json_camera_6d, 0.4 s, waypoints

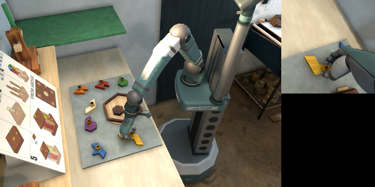R -49 212 1188, 22 52 83, -69 68 -25, 18, tips 15 29 124, 24 62 125, 6 63 125. Base. Camera 1058, -1 -69 -72
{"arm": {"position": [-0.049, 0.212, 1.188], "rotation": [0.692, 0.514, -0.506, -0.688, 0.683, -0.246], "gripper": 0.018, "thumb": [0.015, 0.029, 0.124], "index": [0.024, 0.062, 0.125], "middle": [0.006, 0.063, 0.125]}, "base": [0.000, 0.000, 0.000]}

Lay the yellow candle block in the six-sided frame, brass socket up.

{"arm": {"position": [-0.037, 0.187, 1.174], "rotation": [0.585, 0.546, -0.600, -0.762, 0.623, -0.176], "gripper": 0.002, "thumb": [0.016, 0.037, 0.123], "index": [0.023, 0.058, 0.124], "middle": [0.006, 0.057, 0.123]}, "base": [0.000, 0.000, 0.000]}
